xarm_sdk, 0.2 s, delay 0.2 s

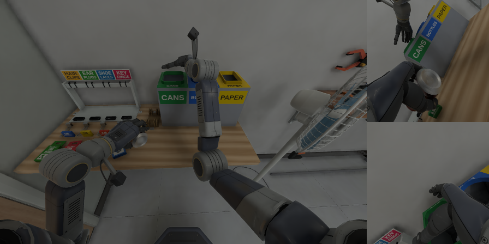R 710 49 1117, 51 83 -24, 85 -52 0, 96, tips 15 -18 120, 21 110 122, 4 111 123, -13 111 119, -28 110 99. L 439 182 915, 58 0 -82, -67 57 -47, 64, tips 15 -15 124, 21 -97 127, 4 -91 125, -12 -90 122, -27 -91 108. Base. Head 0 42. Camera 117 1 1291, 74 0 -67, 0 -100 0
right.set_servo_cartesian([709.9, 48.8, 1117.2, -179.3, -76.2, 57.7])
right.set_gripper_position(850)
right.move_thumb(14.5, -18.2, 120.4)
right.move_index(20.8, 110.2, 121.7)
right.move_middle(3.8, 111.3, 122.9)
right.move_ring(-12.7, 111.0, 119.3)
right.move_little(-28.1, 109.5, 98.6)
left.set_servo_cartesian([439.2, 181.8, 914.7, -150.0, 19.2, -119.5])
left.set_gripper_position(566)
left.move_thumb(15.5, -14.9, 124.3)
left.move_index(20.8, -96.9, 126.9)
left.move_middle(4.2, -90.7, 125.4)
left.move_ring(-12.3, -90.2, 122.0)
left.move_little(-27.4, -91.1, 108.4)
base.move(0.0, 0.0, 0.0)
head.move(0.0, 42.1)

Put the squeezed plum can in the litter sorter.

right.set_servo_cartesian([687.9, 35.9, 1120.8, -185.6, -74.1, 64.8])
right.move_thumb(14.6, -17.8, 120.8)
right.move_index(20.7, 110.1, 121.8)
right.move_ring(-12.6, 110.8, 119.4)
right.move_little(-28.1, 108.9, 99.1)
left.set_servo_cartesian([447.8, 175.0, 934.7, -148.7, 13.5, -116.1])
left.set_gripper_position(434)
left.move_thumb(15.3, -24.9, 123.3)
left.move_index(20.7, -95.7, 126.1)
left.move_middle(5.0, -83.8, 125.1)
left.move_ring(-12.0, -88.6, 122.1)
head.move(-0.1, 42.0)
